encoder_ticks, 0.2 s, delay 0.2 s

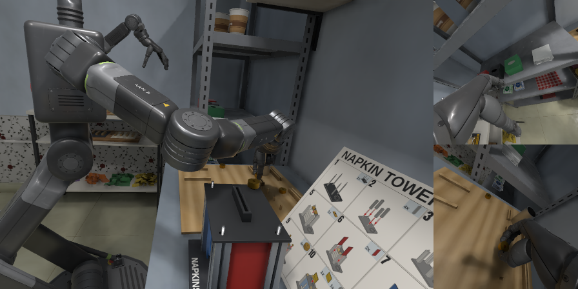R joints 53 50 -52 76 91 -65 -47, 532 -289 77, 0 -1 -100, 50 86 -1, 17, tips 15 30 124, 24 63 126, 6 63 126, -10 42 56, -22 42 51. L joints -5 89 48 116 92 -95 25, 340 427 399, 0 0 -100, -100 0 0, 96, tips 15 12 123, 21 -106 124, 4 -106 125, -13 -107 122, -28 -104 102. Torso joints 336. Base. Camera 39 -859 399, 46 83 -30, 88 -46 9
2657,2615,1460,2918,3089,1307,1514,17,15,30,124,24,63,126,6,63,126,-10,42,56,-22,42,51,1994,3058,2595,3369,3089,963,2336,96,15,12,123,21,-106,124,4,-106,125,-13,-107,122,-28,-104,102,336,0,0,2048

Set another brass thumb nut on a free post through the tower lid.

2645,2725,1519,2898,3180,1236,1418,2,15,45,120,22,55,123,6,54,122,-10,43,56,-21,41,51,1994,3057,2595,3370,3088,963,2336,96,15,12,123,21,-106,124,4,-106,125,-13,-107,122,-28,-104,102,337,0,0,2048
